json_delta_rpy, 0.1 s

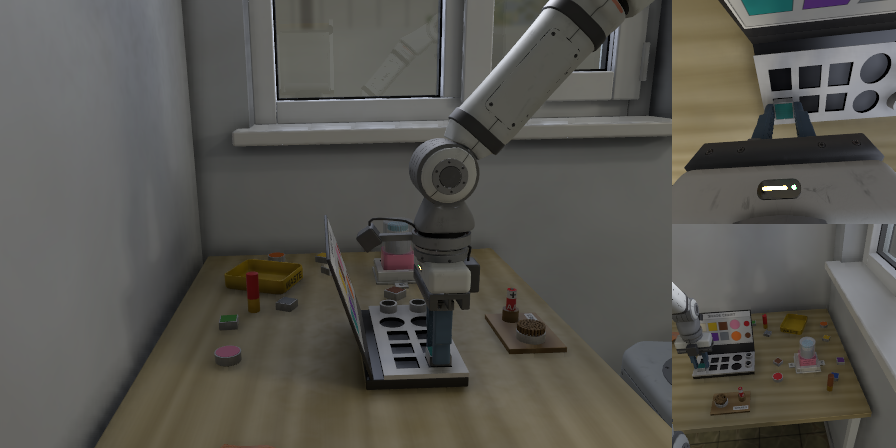R 449 51 42, 0 0 -100, 13 -99 0, 27. Base. Camera 507 720 377, 10 -96 -25, -100 -10 -2

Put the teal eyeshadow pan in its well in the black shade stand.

{"arm": {"position": {"x": 0.1, "y": 0.7, "z": -1.6}, "grip": 0.21}}
